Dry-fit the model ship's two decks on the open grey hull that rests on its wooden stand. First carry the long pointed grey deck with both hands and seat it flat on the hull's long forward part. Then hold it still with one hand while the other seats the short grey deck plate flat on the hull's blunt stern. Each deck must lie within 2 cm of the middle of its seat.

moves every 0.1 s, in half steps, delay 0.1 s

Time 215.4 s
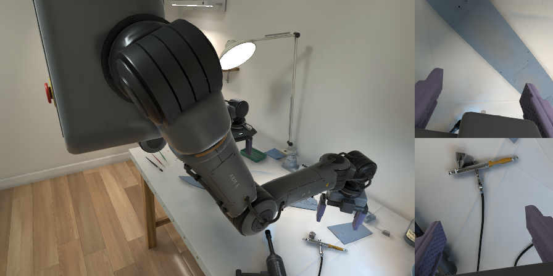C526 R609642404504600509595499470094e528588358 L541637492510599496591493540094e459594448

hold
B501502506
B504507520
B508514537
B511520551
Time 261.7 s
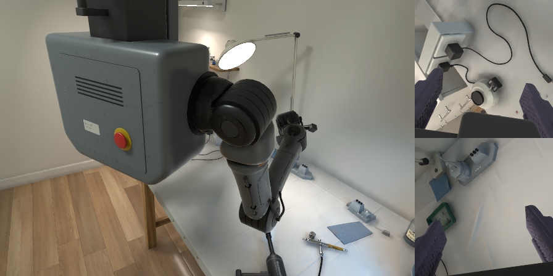C526 R595625491532578554527547416094e544619389 L494625552533578554459563434094e427620458

hold
hold
hold
hold
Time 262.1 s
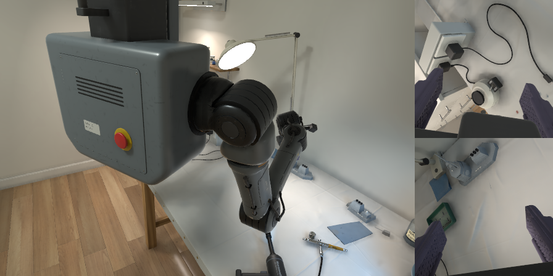C526 R594625491532578554527547416094e544619389 L494625553533578554459563434094e428620458

hold
R521508479494500500500
R544518454489498497500
R561526437483498497500
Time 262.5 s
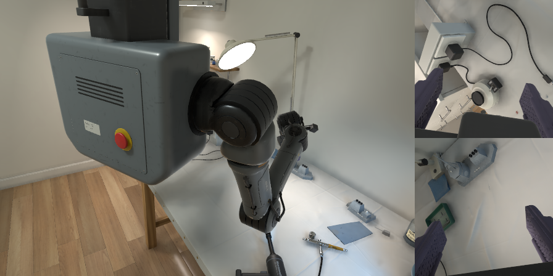C526 R596625489533579553527546415094e544619389 L494625552533578554459563434094e428620457

R571532427479498496500
R574534424479498496500
R577536421477500497500
R575538423479500498500
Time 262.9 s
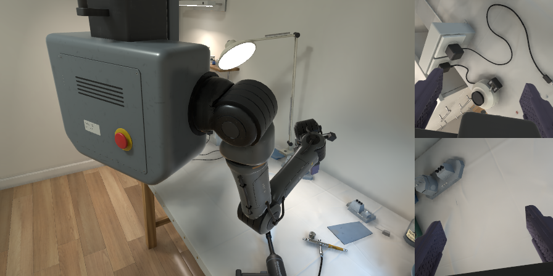C526 R611632474534584542530532410094e544620389 L494625552533578554459563434094e428620457

R574540424479498498500
R573546423480498497500
R571548424480500497500
R568554427480500500500
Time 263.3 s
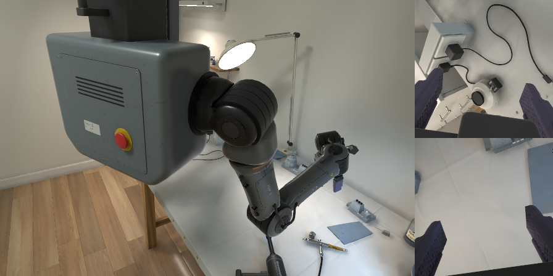C526 R628641457535589529532518407094e551618385 L494625552533577554459563434094e428620457

R565560433482498498500e546486452
R558570440484500498500
R547574448487500499500
R530572465492500500500
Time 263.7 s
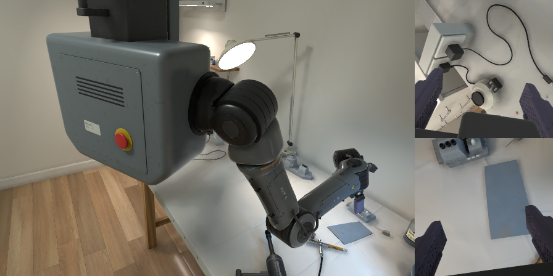C526 R642655442535592516532504405094e562615374 L495625552533578554459563434094e428621457

R516560482
R506536494499500499500
hold
R499500501500500500500
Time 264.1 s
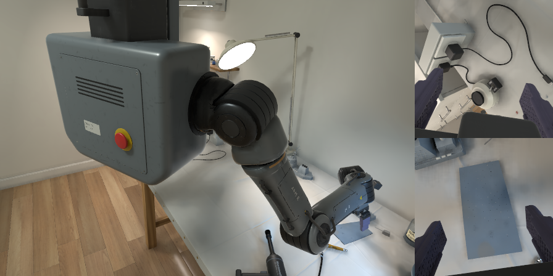C526 R647667437536593512532500405094e567612367 L494625552533578554459563434094e428621457

hold
R501502501
R510516504
R521532507
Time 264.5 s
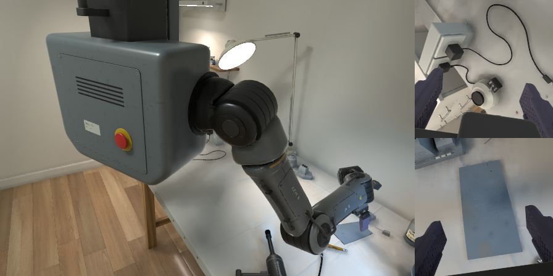C526 R647667437536593512532500405094e567612368 L494625552533578554459563434094e428621457

R523538506
R518534504
R513532501
R510530501
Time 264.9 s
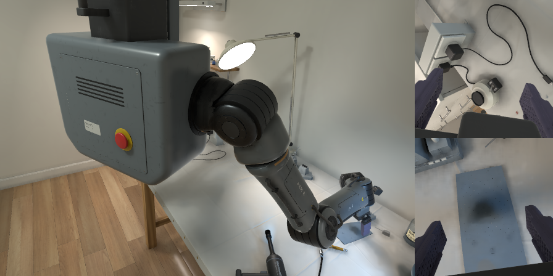C526 R651675438535593512532500405094e571610369 L495625552533578554459563434094e428621457

R506526500500498500500
R503520500
R501514501
R501510501
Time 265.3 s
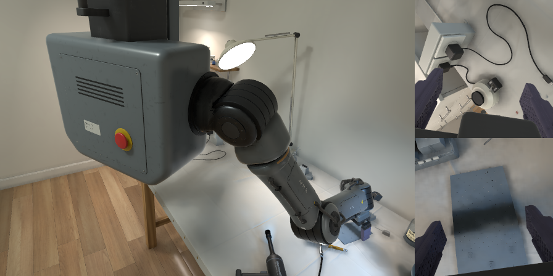C526 R652681438535593512533500406094e573608371 L494625552533578554459563434094e428621457

R500506500
hold
hold
R500500500500500500496
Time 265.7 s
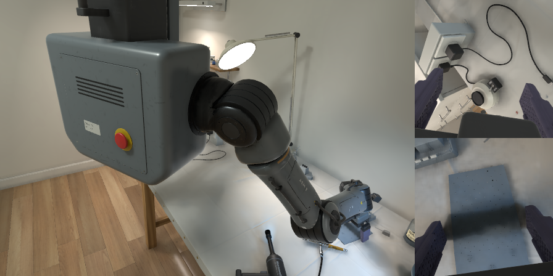C526 R653682439535593512533500405094e573608371 L494625552533578554459563434094e428621457

hold
hold
hold
R500500500500500500496
hold
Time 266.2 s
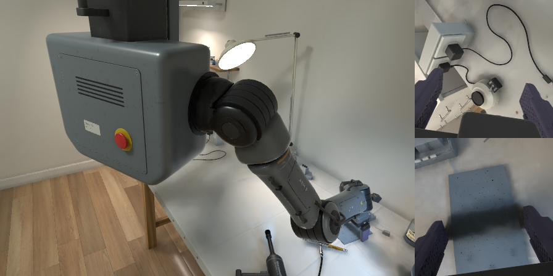C526 R653682439535593512533500405090e573608371 L494625552533578554459563434094e428621457

R500500500500500500496
hold
R500500500500500500496
hold
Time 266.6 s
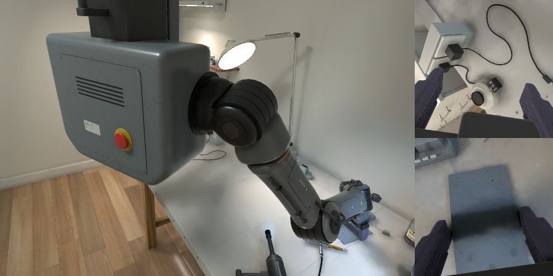C526 R653682439535593512533500405082e573608371 L494625552533578554459563434094e428621457

R500500500500500500496
hold
R499494501
R499484501
R497472503501502501500e490506499
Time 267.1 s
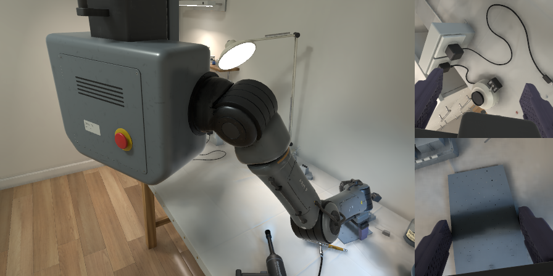C526 R652681439535593512533500406080e573608371 L494625552533578554459563434094e428621457

R496462504503504500500e487510499
R489454511504506501500
R481446518507508501500
R473438527511512503500
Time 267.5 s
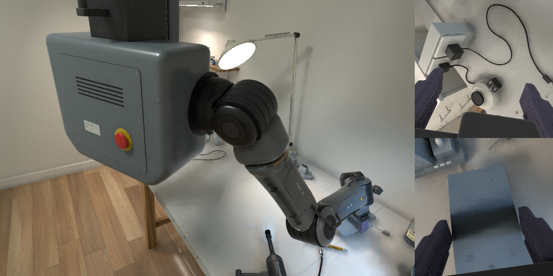C526 R651672441535593514529503404080e571610370 L494625552533578554459563434094e428621457

R462434535514518503500
R453432544518522504500
R446432553523524506500
R443436556524524507500
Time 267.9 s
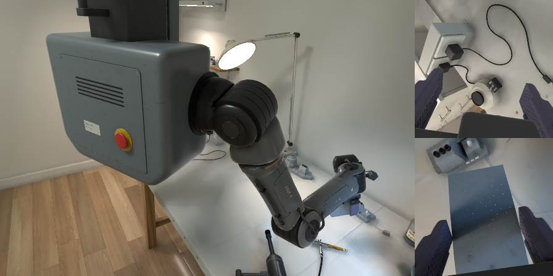C526 R642657449535591520515516402080e563614374 L494625552533578554459563434094e428621457

R440440556524526507500
R439446558524526507500
R437448559525524509500
R437450562527524510500
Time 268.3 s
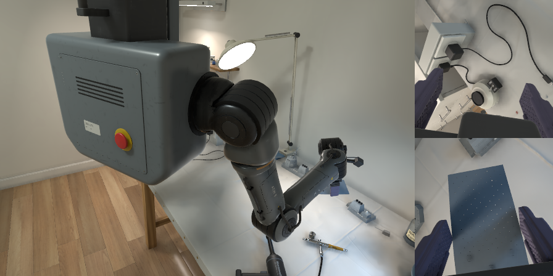C526 R628644462535588530495534406080e552618382 L494625552533578554459563434094e428621457

R435450565525524511500
R430452566525522511500
R429452567525520511500
R429454565525520511500
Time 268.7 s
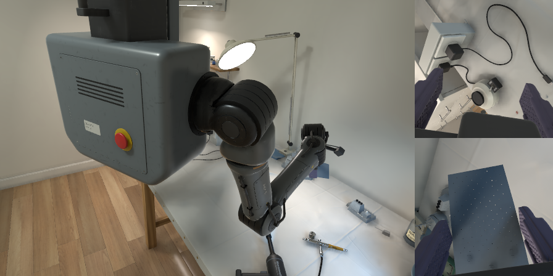C526 R613633476534584541476551417080e544620388 L495625552533578554459563434094e428621457

R430456566525518511500
R437462559523514511500
R447468549518510510500
R466478534511506506500
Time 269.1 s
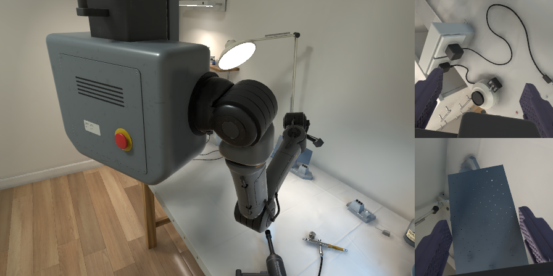C526 R599624489533579551461561431080e541620390 L494625552533578554459563434094e428621457

R486492514
R497498503501500501500
hold
R500500500
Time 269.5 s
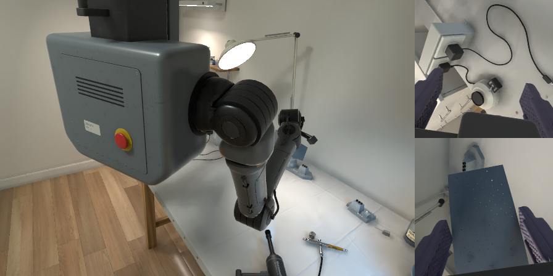C526 R596622492532578554458563434080e541620391 L495625552533578554459563434094e428621457

B501502500
B502506499
B503511498
B505518496
